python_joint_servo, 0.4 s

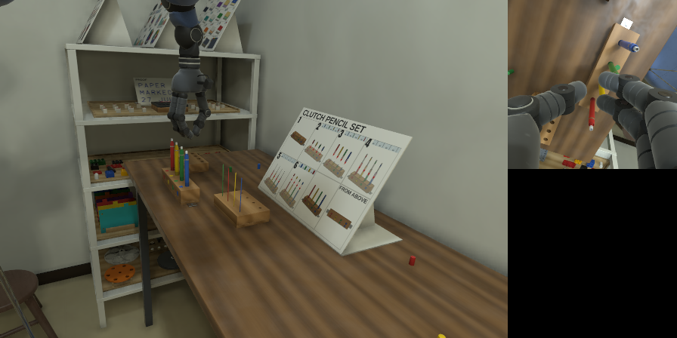R joints 119 18 -114 113 -66 18 -6, 665 21 195, 2 1 -100, -99 -16 -2, 12, tips 0 -18 176, 15 16 178, -15 16 178. Torso joints 629. Base. Camera 178 -846 412, 62 72 -32, 77 -64 5
arm.servo_j([2.069, 0.310, -1.990, 1.975, -1.149, 0.313, -0.098])
arm.gripper.move(0.012)
arm.move_thumb(0.000, -0.018, 0.176)
arm.move_index(0.015, 0.016, 0.178)
arm.move_middle(-0.015, 0.016, 0.178)
torso.move(0.629)
base.move(0.000, 0.000, 0.000)

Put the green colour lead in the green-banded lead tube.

arm.servo_j([2.090, 0.461, -2.056, 2.035, -1.157, 0.292, -0.210])
arm.gripper.move(0.013)
arm.move_thumb(0.000, -0.019, 0.177)
arm.move_index(0.015, 0.017, 0.178)
arm.move_middle(-0.015, 0.017, 0.178)
torso.move(0.628)
